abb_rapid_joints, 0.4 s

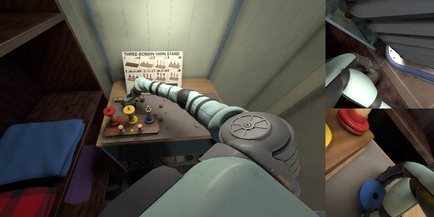R joints 55 32 -48 50 104 -61 -33, 598 -166 850, 0 0 -100, 50 86 0, 51, tips 13 6 105, 20 70 105, 5 71 105. L joints -16 14 -31 42 -37 3 38, 39 247 467, -25 13 -96, -85 44 28, 81, tips 13 10 103, 18 -89 104, 3 -90 105. Torso joints 312. Base. Head -36 48. Camera 86 -46 1436, 50 -39 -77, -58 -81 4
T_ROB_R: MoveAbsJ [55.4,32.2,-48.0,50.4,104.1,-61.1,-33.1], vmax, fine, tool0;
T_ROB_R: g_MoveTo 51.4;
T_ROB_R: Set_thumb [12.5,6.3,104.6];
T_ROB_R: Set_index [20.0,69.8,105.3];
T_ROB_R: Set_middle [5.4,70.8,105.0];
T_ROB_L: MoveAbsJ [-16.0,14.1,-31.2,41.9,-37.0,3.4,37.9], vmax, fine, tool0;
T_ROB_L: g_MoveTo 80.6;
T_ROB_L: Set_thumb [12.7,10.4,103.3];
T_ROB_L: Set_index [17.8,-89.0,104.3];
T_ROB_L: Set_middle [3.4,-89.5,105.2];
Set_torso [311.6];
Set_base [0.0,0.0,0.0];
Set_head [-35.6,47.9];

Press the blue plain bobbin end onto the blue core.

T_ROB_R: MoveAbsJ [55.4,32.9,-48.1,51.8,104.0,-61.5,-31.9], vmax, fine, tool0;
T_ROB_R: g_MoveTo 35.8;
T_ROB_R: Set_thumb [13.6,26.1,102.6];
T_ROB_R: Set_index [19.0,59.0,104.2];
T_ROB_R: Set_middle [5.4,59.8,103.0];
T_ROB_L: Set_thumb [12.7,10.3,103.3];
Set_base [-0.2,-0.1,0.0];
